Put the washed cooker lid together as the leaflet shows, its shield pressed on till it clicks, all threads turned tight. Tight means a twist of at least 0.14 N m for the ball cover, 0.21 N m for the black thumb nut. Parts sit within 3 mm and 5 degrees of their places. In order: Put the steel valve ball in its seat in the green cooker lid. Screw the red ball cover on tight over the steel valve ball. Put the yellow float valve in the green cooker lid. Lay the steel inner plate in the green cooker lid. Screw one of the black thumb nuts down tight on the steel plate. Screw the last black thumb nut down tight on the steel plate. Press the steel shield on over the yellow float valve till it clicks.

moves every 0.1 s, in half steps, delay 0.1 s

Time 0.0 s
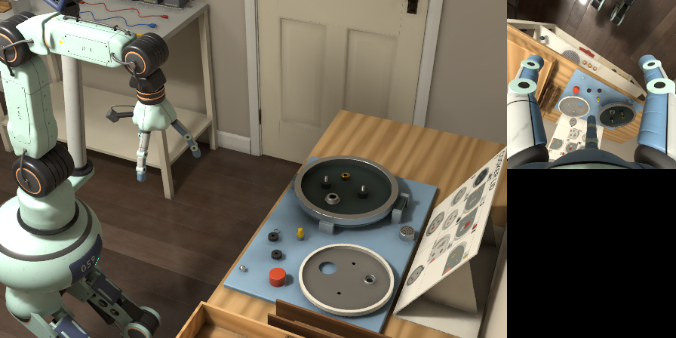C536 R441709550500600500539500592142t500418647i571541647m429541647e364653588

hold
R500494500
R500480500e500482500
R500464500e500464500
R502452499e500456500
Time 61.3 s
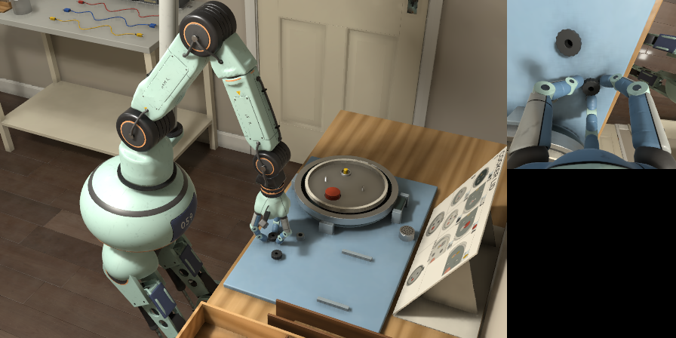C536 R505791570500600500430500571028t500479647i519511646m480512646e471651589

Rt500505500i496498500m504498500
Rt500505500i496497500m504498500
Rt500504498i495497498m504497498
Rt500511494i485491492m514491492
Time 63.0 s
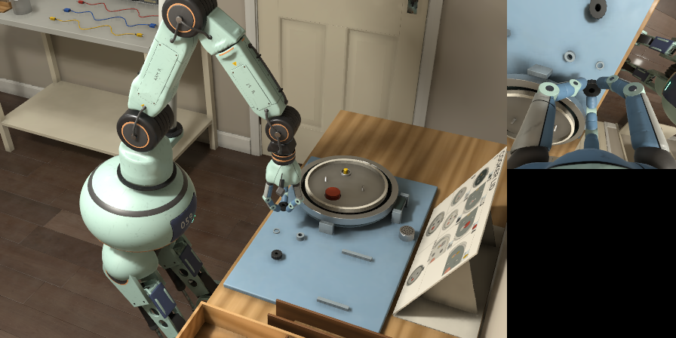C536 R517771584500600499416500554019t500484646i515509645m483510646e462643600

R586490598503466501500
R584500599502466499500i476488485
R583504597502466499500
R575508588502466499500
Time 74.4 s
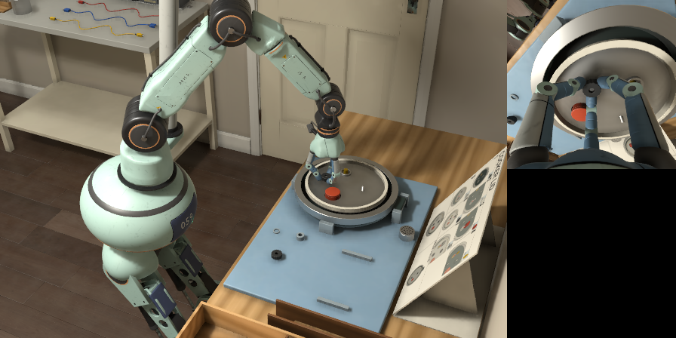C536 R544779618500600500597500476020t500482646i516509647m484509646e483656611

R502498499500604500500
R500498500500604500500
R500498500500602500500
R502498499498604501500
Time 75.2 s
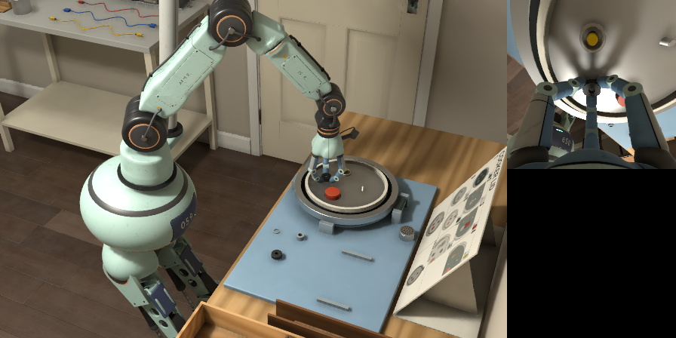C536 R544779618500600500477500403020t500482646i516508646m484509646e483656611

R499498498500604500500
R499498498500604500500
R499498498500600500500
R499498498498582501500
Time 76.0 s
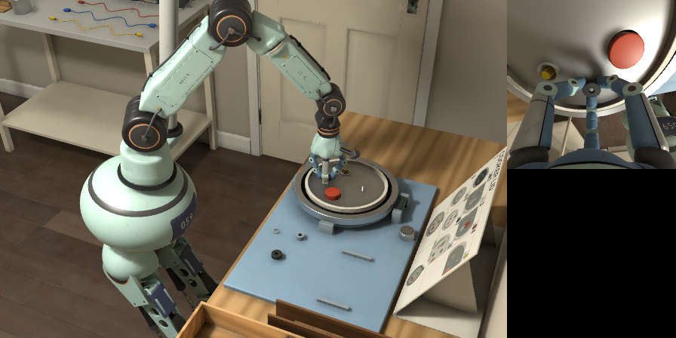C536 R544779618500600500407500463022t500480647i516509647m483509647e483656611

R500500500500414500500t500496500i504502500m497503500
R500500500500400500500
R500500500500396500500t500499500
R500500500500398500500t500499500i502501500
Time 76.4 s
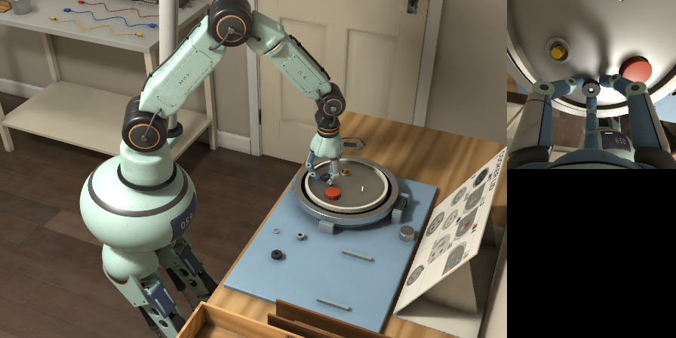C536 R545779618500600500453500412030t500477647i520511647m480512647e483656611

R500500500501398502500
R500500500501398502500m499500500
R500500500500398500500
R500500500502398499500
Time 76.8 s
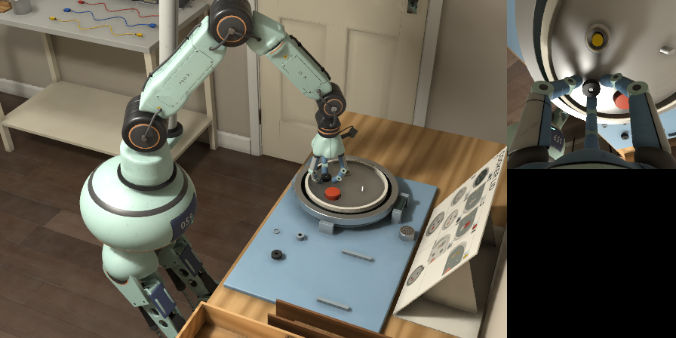C536 R545779618500600500527500404032t500476647i521512647m479512647e483656611

R500500500500398500500
R500500500500396500500
R500500500500396500500
R500500500500398500500
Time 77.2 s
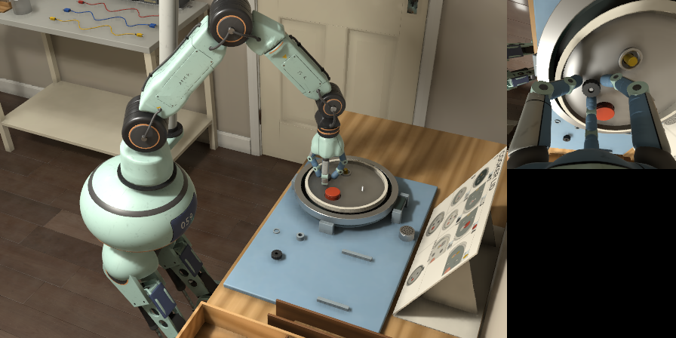C536 R544779618500600500587500450032t500476647i521512647m479512647e483656611

R500500500500400500500
R500500500501398502500
R500500500501398502500
R500500500500398500500
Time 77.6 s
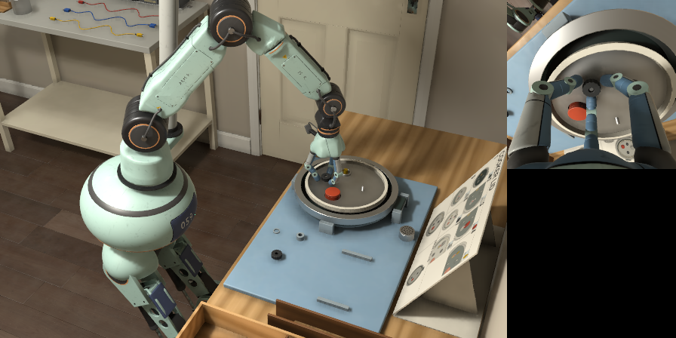C536 R544779618500600500597500524032t500476647i521512647m479512647e483656611

R500500500500398500500
R500500500500396500500
R500500500500396500500
R500500500500398500500
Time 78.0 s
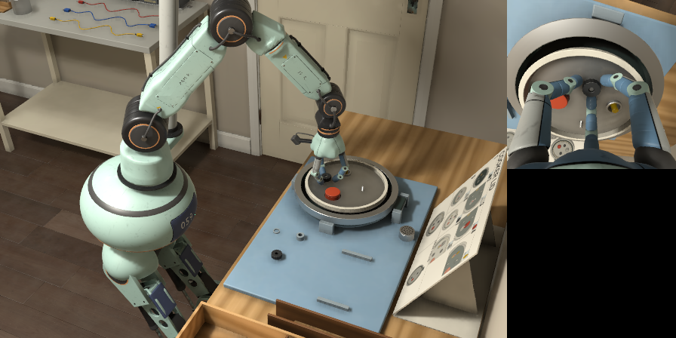C536 R544779618500600500552500585032t500476647i521512647m479512647e483656611

R500500500500398500500
R500500500500398500500
R500500500500398500500
R500500500500398500500
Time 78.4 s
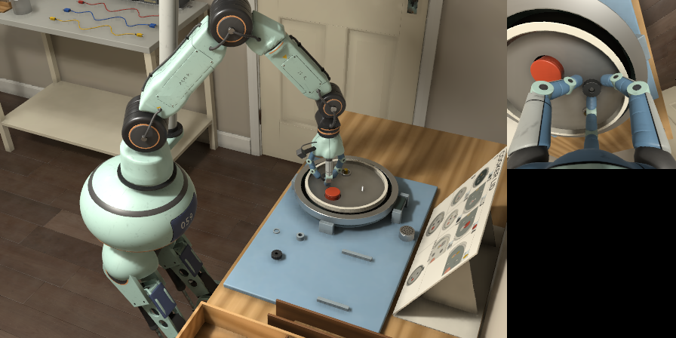C536 R544779618500600500478500598032t500476647i521512647m479512647e483656611

R500500500500398500500
R500500500500398500500
R500500500500400500500
R500500500500410500500
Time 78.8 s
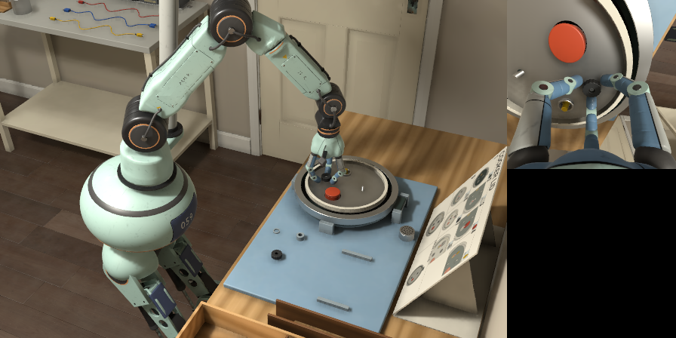C536 R545779618500600500417500556032t500476647i521512647m479512647e483656611

R500500500500424500500t500505500i495497500m505497500
R500500500500444500500
R500500500500462500500t500505500i495497500
R500500500500480500500t500505500i494497499m501500499
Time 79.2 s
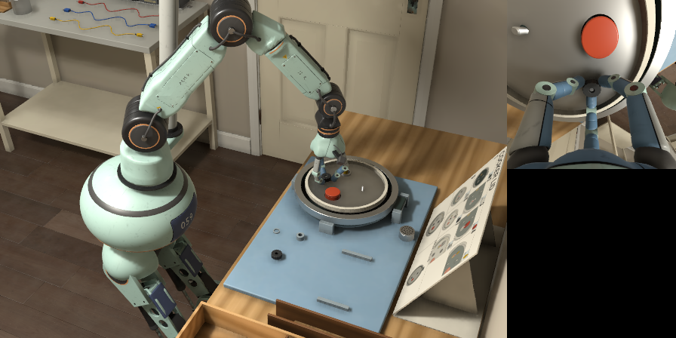C536 R544779618500600500401500514024t500480647i518510647m481510647e483656611

Rt500504498i494497497m506497497
Rt500511494i484490491m517492491
Rt500515492i480487487m522489488
R500500500500506500500t500514493i481488488
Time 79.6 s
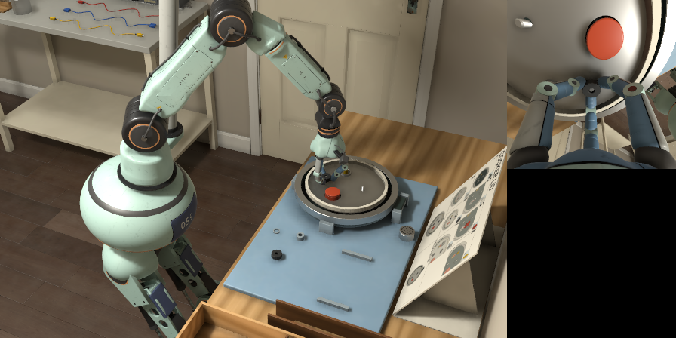C536 R544779618500600500401500512021t500482646i516510647m483509646e483656611

R500498500500526500500m520490489
R500498500500552500500
R500498500500578500500i481489489
R499498498500594500500
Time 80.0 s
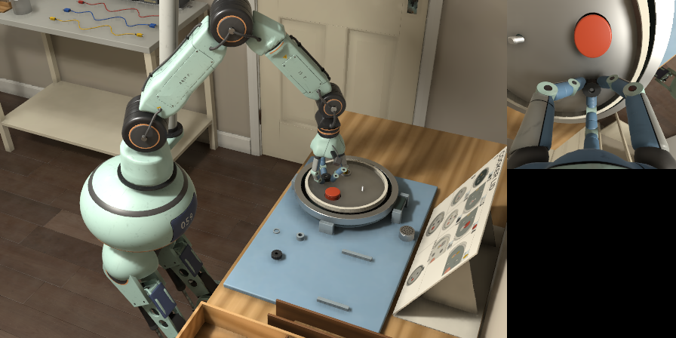C536 R544779618500600500411500546021t500482646i516509646m484509646e483656611

R499498498500602500500t500515493i479489488m520489489
R500498500500604500500t500517492i477487486m522487487
R500498500500606500500t500519490i475486483m525486484
R500498500500604500500t500520489i473485482m526485483
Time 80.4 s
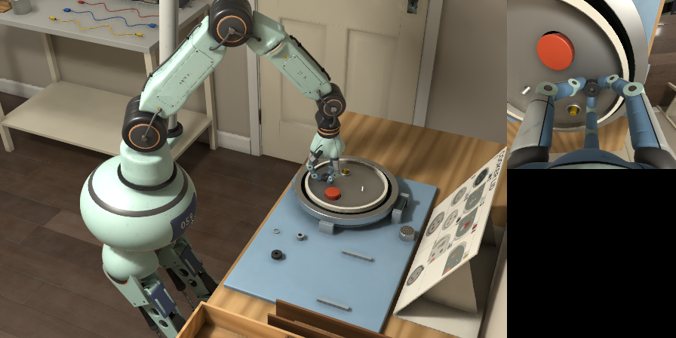C536 R545779618500600500468500595020t500482646i516509646m484509646e483656611

R499498498500604500500
R499498498500604500500m525485484
R500498500500604500500
R500498500500604500500
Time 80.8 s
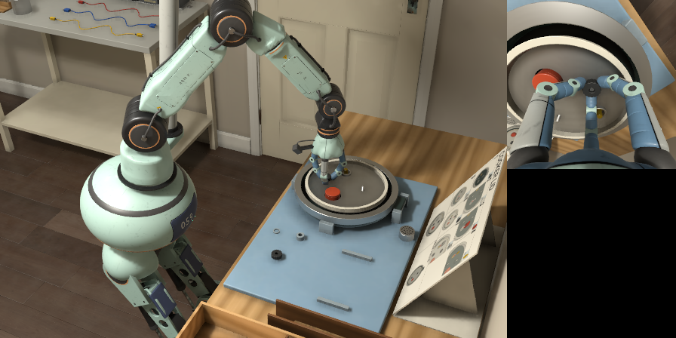C536 R545779618500600500544500590020t500482646i516509646m484509646e483656611

R500498500500602500500
R500498500500604500500
R500498500500604500500
R500498500500602500500
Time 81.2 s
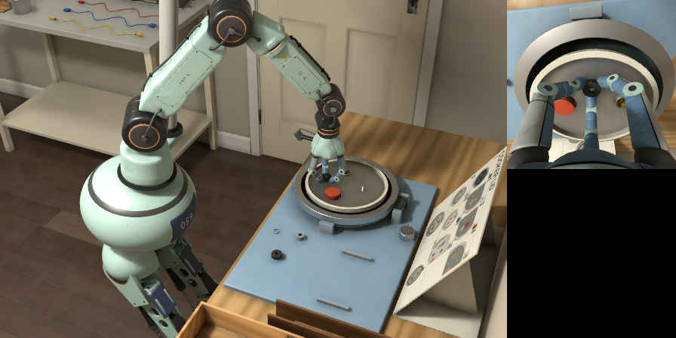C536 R544779618500600500594500533020t500482646i517508646m484509646e483656611

R500498500500604500500
R500498500500604500500
R500498500498604501500
R500498500498604501500
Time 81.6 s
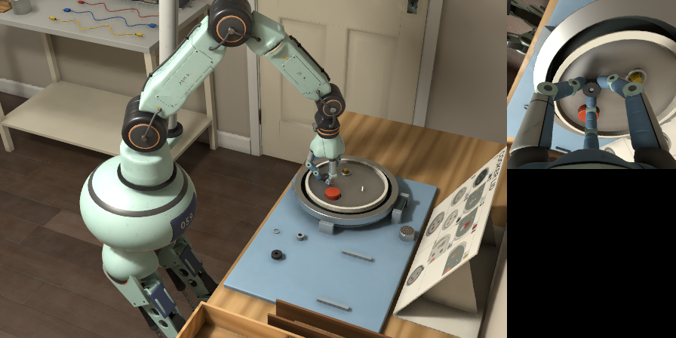C536 R544779618500600500590500457020t500482646i517507646m484509646e483656611

R501500502500604500500t500514493i478492488m518490490
R501500502500604500500m517490490
R502500499500604500500t500516492i477490487m520488488
R500500500500604500500t500515493i478491488m518489489
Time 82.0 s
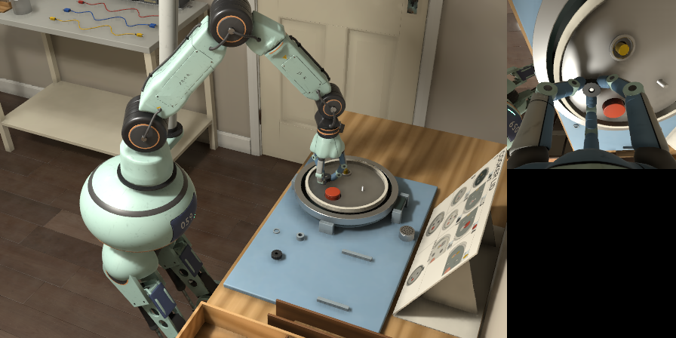C536 R544779618500600500535500406021t500482646i517508646m484509646e483656611

R500500500500604500500m519489489
R502500499500604500500t500516492i477490487m520488488
R502500499500604500500
R502500499500602500500t500518491i476489486m521488487
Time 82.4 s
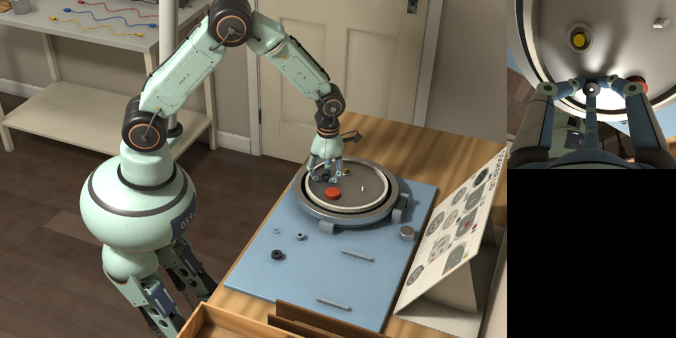C536 R544779618500600500459500409021t500482646i517508646m484509646e483656611

R502500499500602500500t500520490i473488484m524486485
R500500500500602500500t500520489i472488482m525486483
R500500500500582500500
R500500500500556500500t500515493i478490488m519489489
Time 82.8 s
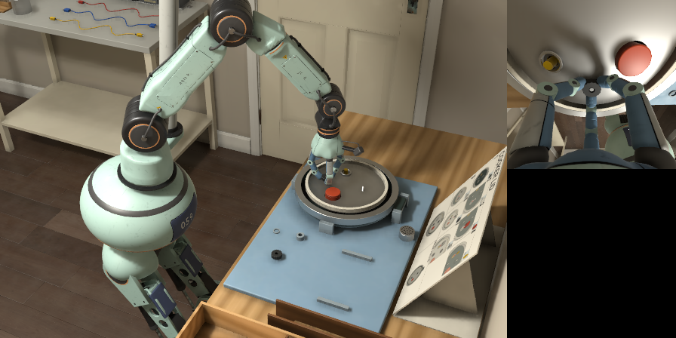C536 R545779618500600500409500458020t500482646i517508646m484509646e483656611

R499500498500522500500t500505498i492497497m507496497
R499500498500490500500t500499500i500501500m499500500
R500500500500448500500t500497500i502502500m497501500
R500500500500414500500t500496500i504502500m496502500
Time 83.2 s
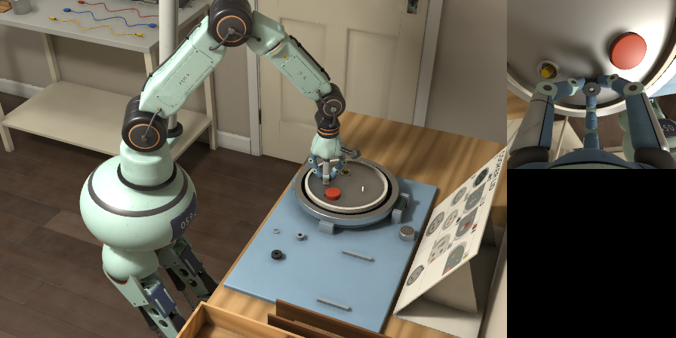C536 R544779618500600500412500452024t500480646i518510647m482509647e483656611

R500500500500398500500
R500500500500396500500m498502500
R500500500500396500500
R500500500501398502500
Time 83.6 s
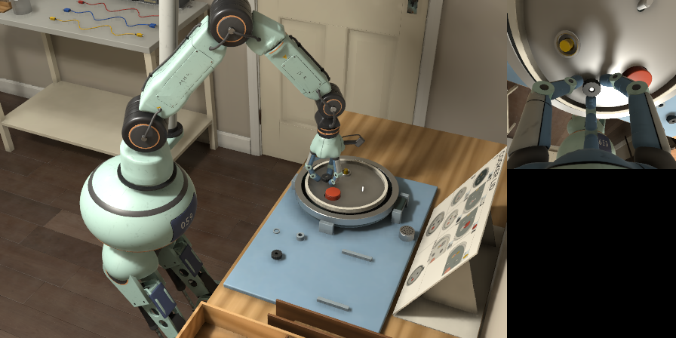C536 R544779618500600499471500404030t500477647i521510647m479511646e483656611

R500500500501396502500
R500500500500396500500i500501500
R500500500502398499500
R500500500500396500500
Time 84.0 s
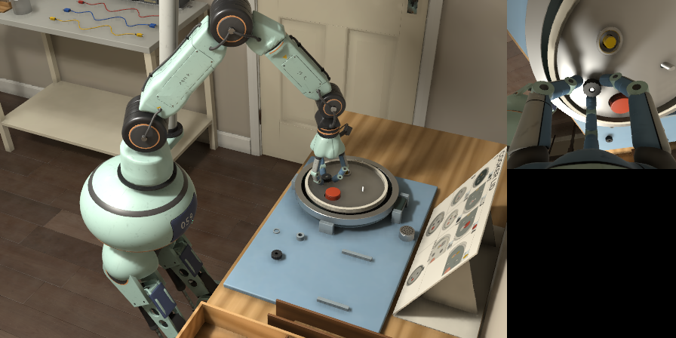C536 R544779618500600500546500411031t500477647i521511647m479511646e483656611

R500500500500396500500
R500500500500398500500
R500500500500396500500
R500500500501396502500
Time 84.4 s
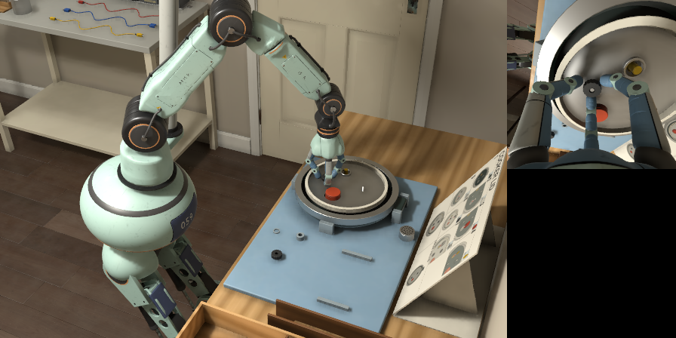C536 R544779618500600500595500470031t500477647i521511647m479511646e483656611

R500500500501398502500
R500500500500400500500
R500500500500408500500t500499500
R500500500500420500500t500505500i495498500m504498500
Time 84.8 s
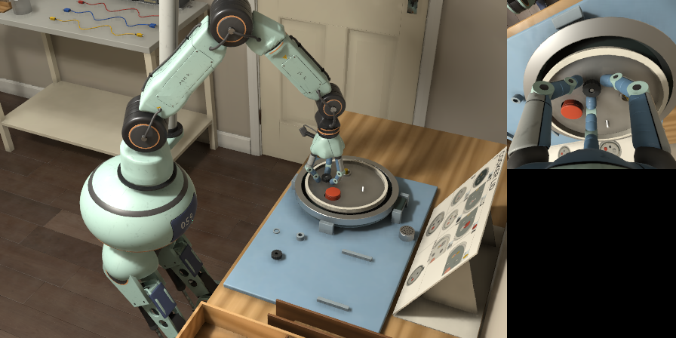C536 R544779618500600500591500542031t500477647i521511647m479511646e483656611

R500502500500442500500t500505500
R500500500500462500500t500505500m504498500
R500500500500480500500t500505500i495497500m501500500
Rt500507497i491494495m510495495
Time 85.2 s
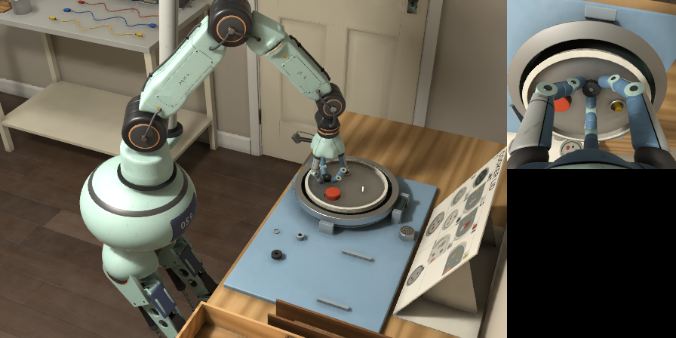C536 R544779618500600500573500568024t500481647i517510647m481510647e483656611

Rt500515493i482488489m520490489
Rt500518490i478486485m524487485
R500500500500506500500t500514492i483490489m520490489
R500500500500526500500t500513493i483490490
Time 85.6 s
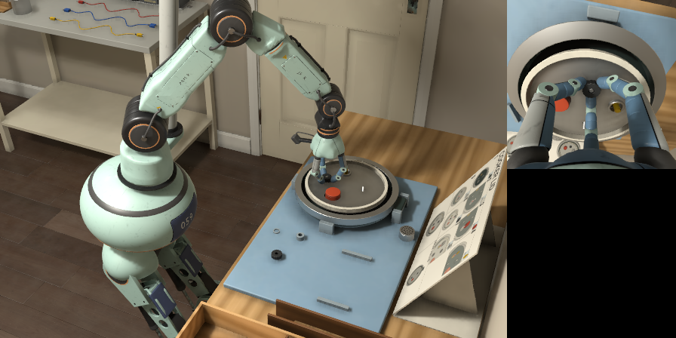C536 R544779618500600500574500567020t500483646i515509646m483509646e483656611

R500500500500550500500i483491490
R500500500500576500500m518489490
R500500500500592500500
R500500500500598500500t500514493i481491489m519488489
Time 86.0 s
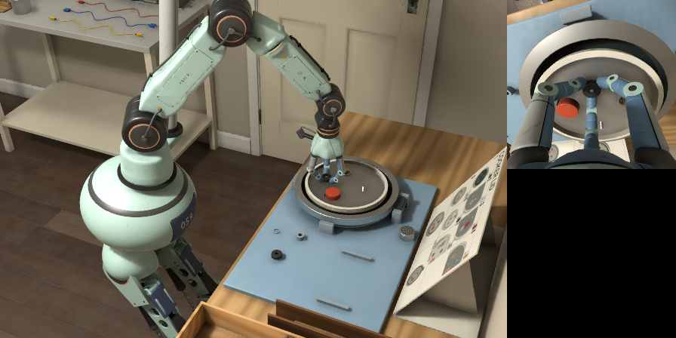C536 R544779618500600500598500522020t500483646i516508646m483510646e483656611

R500500500500602500500
R500500500500602500500t500516492i478490487m521486487
R499500498500602500500t500518491i476489485m524485485
R499500498500600500500t500519490i474488484m525484484
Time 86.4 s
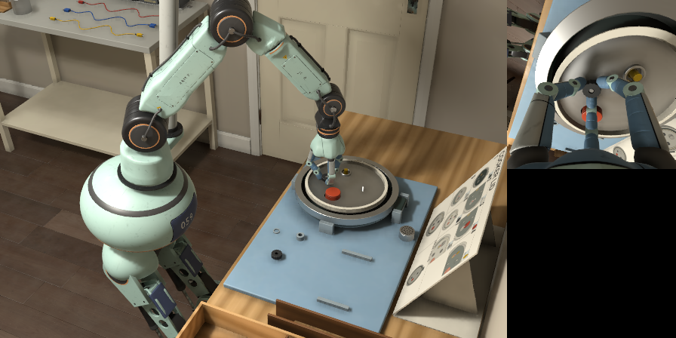C536 R545779618500600500586500449020t500483646i516508646m484510646e483656611

R499500498500600500500i474489484
R499500498500588500500m524484484
R497500499500574500500
R497500499500560500500
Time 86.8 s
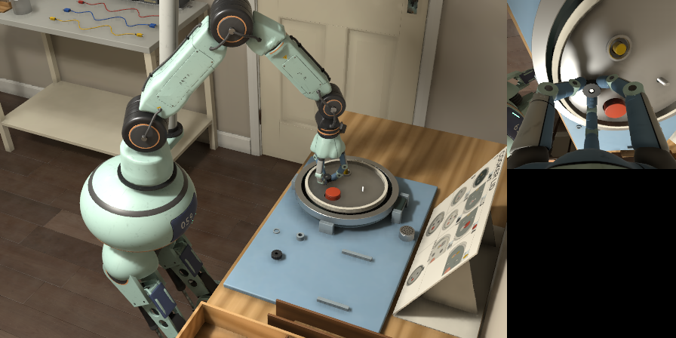C536 R545779618500600500537500407020t500483646i517507646m484510646e483656611

R497500499500550500500
R497500499500546500500i472492484m522482484
R500500500500544500500i471494483m521481484
R500500500501534502500
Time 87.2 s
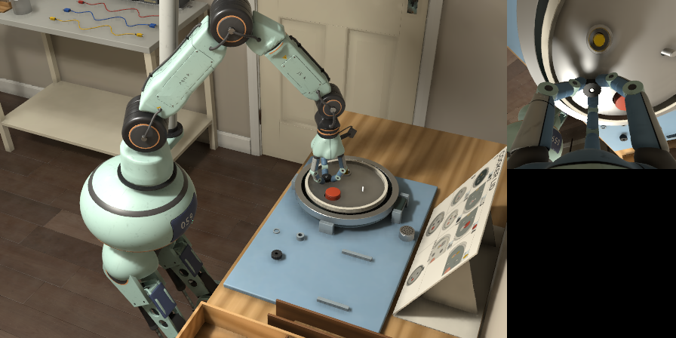C536 R545779618500600500502500400020t500483646i518506646m485511646e483656611

R498500501501522502500i470495483m520480484
R497500499500516500500
R497500499498514501500
R498500501498516501500
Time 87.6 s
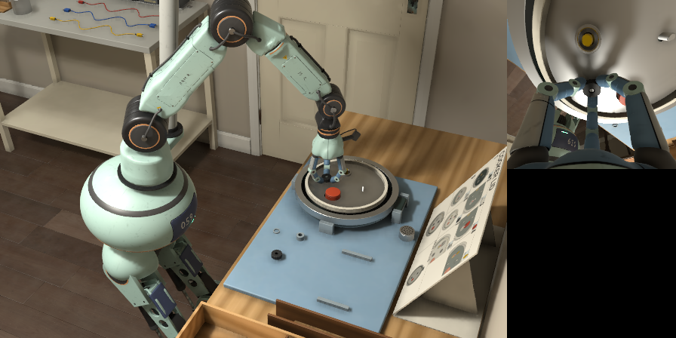C536 R545779618500600500488500401020t500483646i517506646m485511646e483656611

R498500501500516500500i470496483m520480484
R497500499500516500500
R497500499500516500500
R498500501500516500500i469497483m520479484
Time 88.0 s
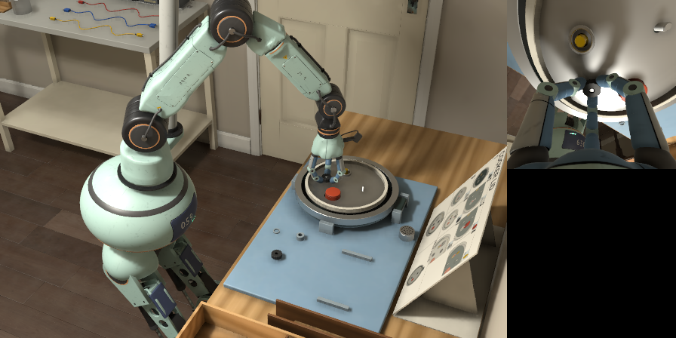C536 R545779618500600500477500403020t500483646i518506646m485511646e483656611

R498500501500516500500
R497500499500516500500
R497500499501516502500m519478484
R498500501501516502500
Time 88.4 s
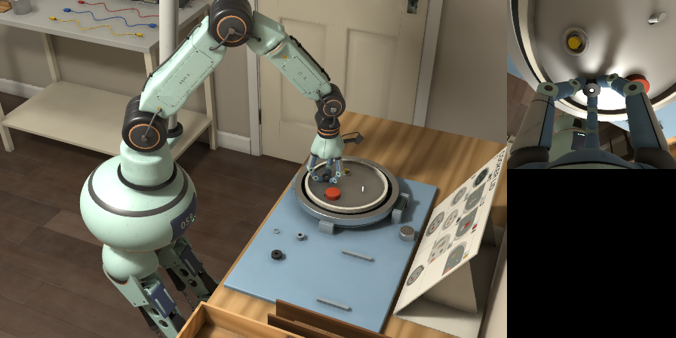C536 R545779618500600500466500406020t500483646i517507646m485511646e483656611

R498500501500516500500
R500500500500496500500i468498483m519477484
hold
hold
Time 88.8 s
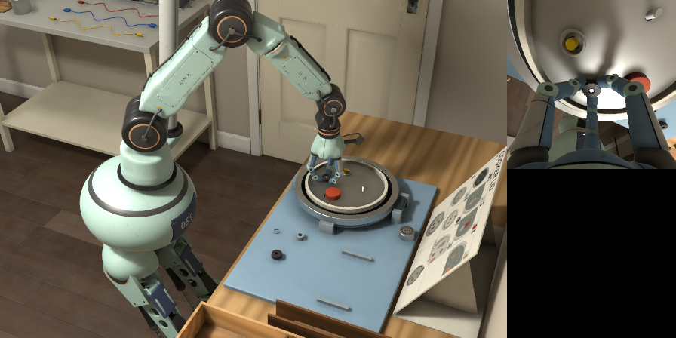C536 R545779618500600500466500406020t500483646i516509646m484510646e483656611

hold
hold
R498498501t500512494i483494491m513485491
R500496500t500502499i500496500m502498499
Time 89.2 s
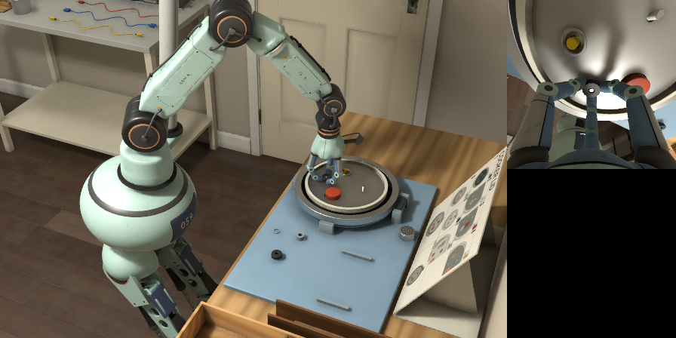C536 R545779618500600500466500406020t500482646i510515645m484510646e483656611

R500494500t500498500i505498501m498501500
R500490500t500500499i504498501m499501500
R499474498t500499499i505499500m498501500
R494460492500496500500t500496500i506499500m496502500
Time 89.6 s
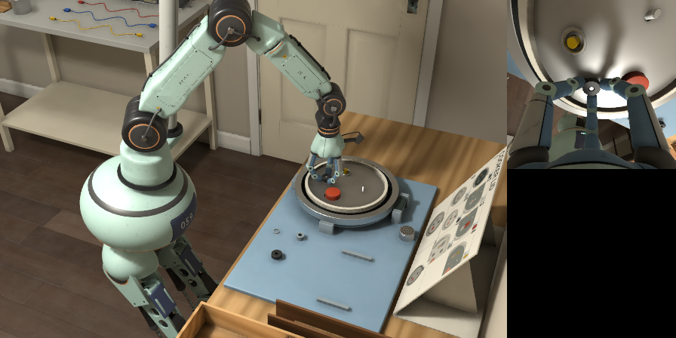C536 R545777618500600500465500406024t500480646i516513646m483511646e482655611

R478464464500482500500t500490500i510502500m492504500
R459476435500464500500
R451486419500438500500t500494500
R449492418500416500500m497501500
